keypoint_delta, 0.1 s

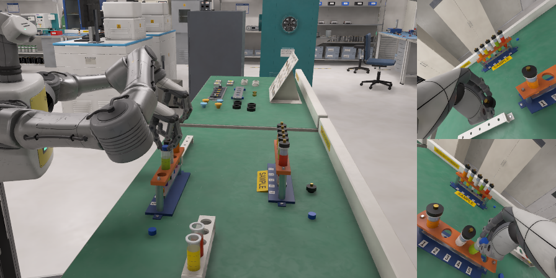R -127 388 1064, 0 100 0, 99 0 -14, 13, tips 16 35 134, 26 63 136, 7 65 135, -11 46 60. L -114 384 1327, 0 100 0, -100 0 6, 24, tips 15 -30 134, 26 -70 135, 7 -70 135, -11 -46 60. Base. Camera 567, 0 33 94, 100 0 0

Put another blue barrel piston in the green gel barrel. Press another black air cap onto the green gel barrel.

R500501500496501501505501500t500499500i500501500m500501500r500500500 L500500500515500499485500500t502481494i499509497m499510496r500500500 B500500500
